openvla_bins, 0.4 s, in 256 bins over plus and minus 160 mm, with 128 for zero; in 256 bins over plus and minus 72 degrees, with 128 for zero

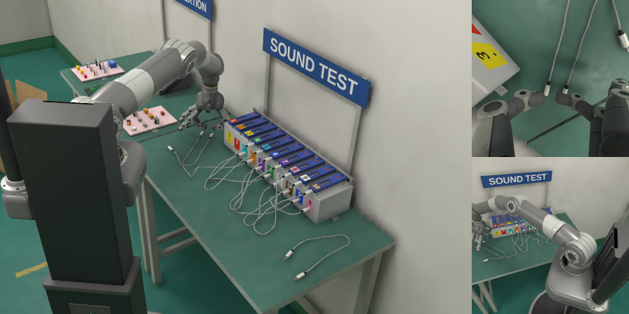R -109 -119 2047, -5 83 56, -99 -10 5, 17, tips 0 -21 158, 30 116 164, 0 19 160, -30 124 157. Base. Camera 1912, 1 -82 -57

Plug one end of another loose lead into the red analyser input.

128 129 129 128 128 128 27 128 128 128 128 128 128 128 128 128 128 128 128 128 128 128
